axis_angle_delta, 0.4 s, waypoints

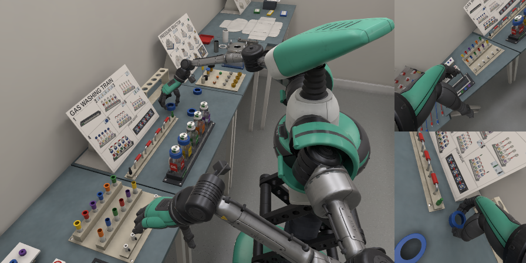R 615 -456 38, 1 0 -100, 84 55 0, 42, tips 16 20 124, 24 77 125, 6 76 125, -10 41 57, -21 40 52. L 378 433 298, -1 0 -100, -94 34 1, 96, tips 15 12 123, 21 -106 124, 4 -106 125, -13 -107 122, -28 -104 102. Base. Camera 231 828 908, 15 -77 -62, -98 -18 -2

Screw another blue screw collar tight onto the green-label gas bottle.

right position: -2.3 4.0 6.9; rotation: 0.00 0.00 1.00 28.6; gripper: 2.7; thumb: 0.2 1.9 -0.5; index: -0.1 -1.1 -0.2; middle: 0.0 -1.1 -0.3; ring: -0.1 0.1 -0.1; little: 0.0 0.1 -0.1
left position: 0.0 0.0 0.0
base: 0.0 0.0 0.0
